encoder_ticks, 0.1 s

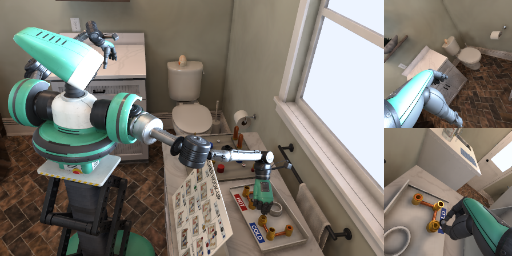R joints 96 116 -114 70 65 -89 125, 9 -779 903, 1 0 -100, -97 -24 -1, 1, tips 15 35 124, 17 57 125, 7 45 63, -10 43 56, -22 41 51. L joints 94 31 -55 104 62 -109 59, 485 83 1239, 0 0 -100, -100 0 0, 96, tips 15 12 123, 21 -106 124, 4 -106 125, -13 -107 122, -28 -104 102. Torso joints 308. Base. Camera -915 -648 1884, 81 16 -56, 23 -97 4
3139,3373,749,2847,2791,1035,3472,1,15,35,124,17,57,125,7,45,63,-10,43,56,-22,41,51,3118,2406,1417,3232,2754,813,2714,96,15,12,123,21,-106,124,4,-106,125,-13,-107,122,-28,-104,102,308,0,0,2048

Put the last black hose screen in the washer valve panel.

3138,3375,749,2846,2791,1037,3470,0,16,45,121,18,46,121,7,45,63,-11,43,56,-22,41,52,3119,2407,1419,3238,2757,810,2718,96,15,12,123,21,-106,124,4,-106,125,-13,-107,122,-28,-104,102,308,2,0,2049
